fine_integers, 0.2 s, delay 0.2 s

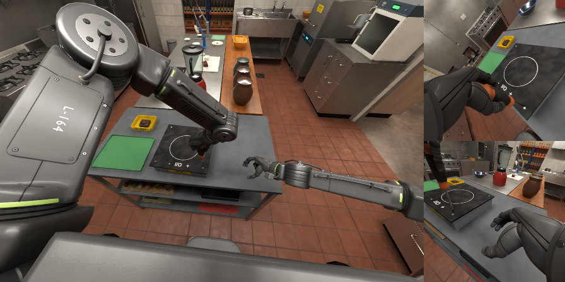R 417 -118 172, -10 51 -85, 98 21 1, 44, tips 13 11 105, 20 68 105, 6 68 105, -8 34 55, -18 33 50. L 454 84 261, 0 0 -100, -31 -95 0, 25, tips 13 -19 104, 21 -56 105, 6 -58 105, -9 -36 47, -18 -35 43. Base. Head 6 51. Camera 130 6 722, 62 6 -78, 10 -99 0
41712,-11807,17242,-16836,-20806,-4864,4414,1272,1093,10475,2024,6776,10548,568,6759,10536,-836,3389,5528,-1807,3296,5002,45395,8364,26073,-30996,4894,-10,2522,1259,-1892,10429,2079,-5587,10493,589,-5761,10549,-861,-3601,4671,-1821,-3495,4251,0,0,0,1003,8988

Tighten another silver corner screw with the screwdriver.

41718,-11818,17237,-16845,-20817,-4859,4412,1290,1101,10477,2021,6782,10546,572,6759,10537,-846,3392,5448,-1787,3296,5014,44689,8158,25876,-31072,4906,-26,1024,1450,-3874,9911,1915,-4700,10224,544,-4772,10167,-871,-3613,4646,-1787,-3495,4253,10,-4,0,1000,8989
